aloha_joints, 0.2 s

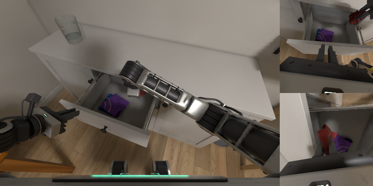R joints 41 4 -61 92 15 -101 160, 457 12 802, 39 -7 -92, -91 15 -40, 15. L joints 20 95 -73 137 -18 -22 85, 320 265 827, 65 -36 -67, -49 -87 0, 12. Torso joints 387. Base. Head 0 54. Camera 113 0 1250, 58 0 -81, 0 -100 0
[0.352, 1.659, -1.273, 2.399, -0.317, -0.392, 1.490, 0.11, 0.712, 0.068, -1.065, 1.609, 0.269, -1.757, 2.791, 0.13, 0.387, 0.000, 0.000, 0.000, 0.000, 0.948]

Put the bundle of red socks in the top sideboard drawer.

[0.352, 1.656, -1.275, 2.396, -0.322, -0.392, 1.492, 0.11, 0.670, 0.062, -1.062, 1.564, 0.224, -1.692, 2.773, 0.10, 0.388, 0.000, 0.000, 0.000, 0.001, 0.948]
